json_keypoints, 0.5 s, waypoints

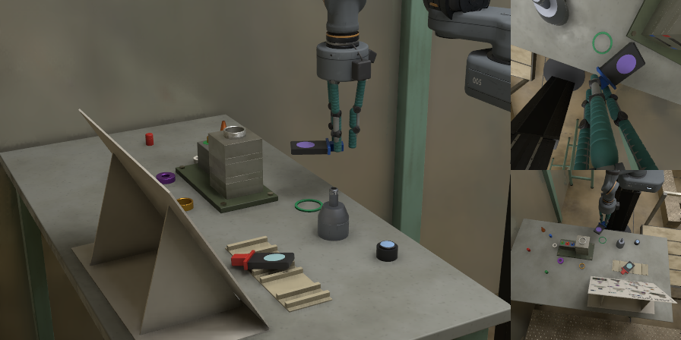R 378 -159 124, -1 1 -100, 90 -43 -1, 26. Camera 1237 1213 719, -40 -83 -38, -90 44 -2
{"arm": {"points": [379.2, -159.8, 244.0, 357.2, -148.7, 124.3, 399.1, -168.5, 123.7]}}

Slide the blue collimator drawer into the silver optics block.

{"arm": {"points": [392.6, -277.8, 184.8, 381.3, -276.9, 64.9, 402.3, -277.3, 64.7]}}
